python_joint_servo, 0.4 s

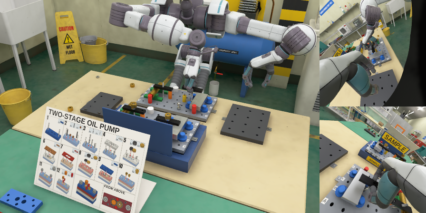R joints 141 9 -100 101 66 -84 98, 720 195 101, 1 0 -100, 100 -6 1, 8, tips 24 37 133, 26 76 135, 9 55 79. L joints 124 69 -70 79 120 -95 -64, 717 501 197, -1 1 -100, -17 99 1, 40, tips 21 -28 153, 33 -88 155, 9 -88 155. Torso joints 287. Base. Camera 2013 506 877, -78 -29 -55, -35 94 -1
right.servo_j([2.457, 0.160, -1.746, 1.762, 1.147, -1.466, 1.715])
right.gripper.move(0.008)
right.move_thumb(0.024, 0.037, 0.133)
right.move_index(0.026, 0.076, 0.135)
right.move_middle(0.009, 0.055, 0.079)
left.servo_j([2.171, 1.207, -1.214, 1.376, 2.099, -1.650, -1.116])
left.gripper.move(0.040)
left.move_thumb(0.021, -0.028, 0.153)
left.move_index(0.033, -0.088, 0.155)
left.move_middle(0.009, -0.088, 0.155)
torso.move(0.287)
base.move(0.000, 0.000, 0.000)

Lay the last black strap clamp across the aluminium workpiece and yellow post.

right.servo_j([2.455, 0.164, -1.748, 1.778, 1.118, -1.472, 1.766])
right.gripper.move(0.000)
right.move_thumb(0.025, 0.048, 0.129)
right.move_index(0.028, 0.066, 0.130)
right.move_middle(0.009, 0.056, 0.079)
left.move_thumb(0.022, -0.027, 0.153)
